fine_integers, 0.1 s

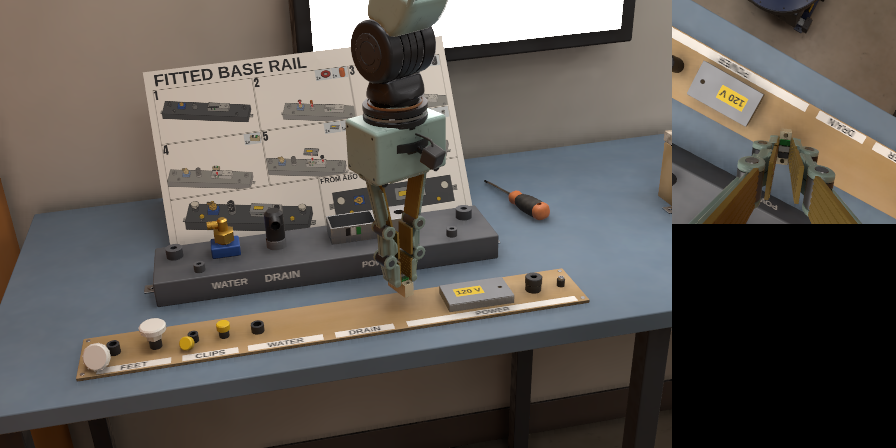R 367 -647 67, 0 -1 -100, 93 36 0, 15. Base. Camera 604 395 677, -12 -89 -45, -98 17 -6
36748,-64705,6705,17696,25892,-68,1518,0,0,0

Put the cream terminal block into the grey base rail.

37274,-66879,10904,15754,27175,46,890,-19,-1,0
